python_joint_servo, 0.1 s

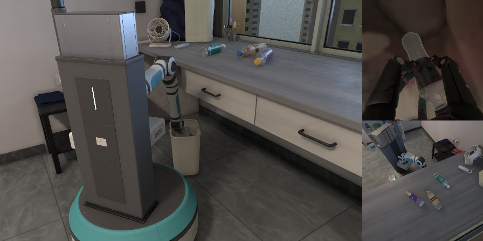R joints 0 71 96 -7 -26 -29, 687 14 179, 61 5 -79, 63 57 53, 66, tips 0 -21 143, 25 -9 147, 31 41 146, -31 40 146, -25 -9 148. Torso joints 223. Camera -900 -656 1111, 83 37 -41, 39 -92 -3
arm.servo_j([-0.002, 1.247, 1.677, -0.118, -0.450, -0.501])
arm.gripper.move(0.066)
arm.move_thumb(0.000, -0.021, 0.143)
arm.move_index(0.025, -0.009, 0.147)
arm.move_middle(0.031, 0.041, 0.146)
arm.move_ring(-0.031, 0.040, 0.146)
arm.move_little(-0.025, -0.009, 0.148)
torso.move(0.223)

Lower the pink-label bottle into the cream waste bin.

arm.servo_j([0.004, 1.296, 1.629, -0.151, -0.433, -0.480])
arm.gripper.move(0.051)
arm.move_thumb(0.000, -0.021, 0.142)
arm.move_index(0.008, -0.002, 0.139)
arm.move_middle(0.022, 0.033, 0.144)
arm.move_ring(-0.023, 0.032, 0.144)
arm.move_little(-0.008, -0.003, 0.139)
